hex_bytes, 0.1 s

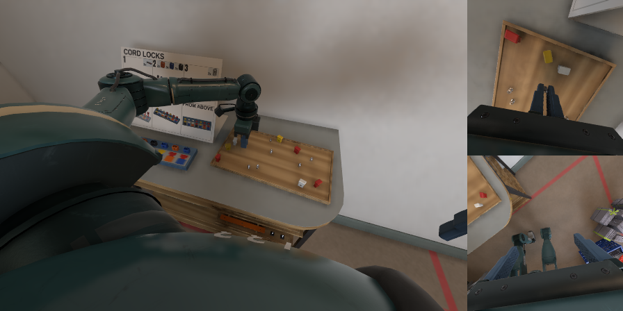R 336 249 51, 0 100 0, 77 0 -64, 110. L 39 461 475, 0 100 0, 28 0 96, 8. Base. Head 40 48. Camera 1280, 0 74 67, 100 0 0

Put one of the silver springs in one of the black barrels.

8008008008008008000007FF7FE7BE800800800FF2800800800800800
